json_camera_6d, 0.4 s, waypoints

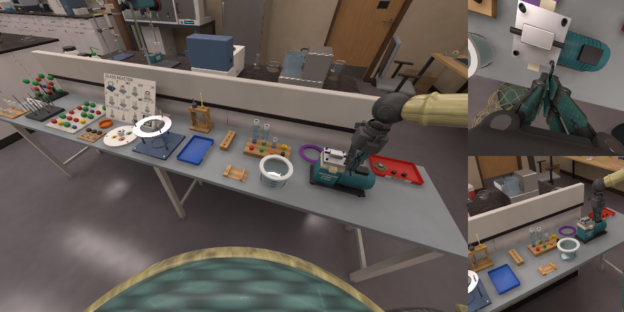R 450 28 648, -1 71 70, 94 26 -24, 4. Base. Head 0 46. Camera 692, 0 -70 -72
{"arm": {"position": [0.450, 0.028, 0.648], "rotation": [0.354, -0.651, 0.671, 0.935, 0.257, -0.244], "gripper": 0.004}, "base": [0.000, 0.000, 0.000], "head": [0.001, 0.801]}

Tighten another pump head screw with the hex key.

{"arm": {"position": [0.428, 0.010, 0.665], "rotation": [0.942, -0.194, 0.276, 0.332, 0.676, -0.658], "gripper": 0.000}, "base": [0.000, 0.000, 0.000], "head": [0.002, 0.800]}
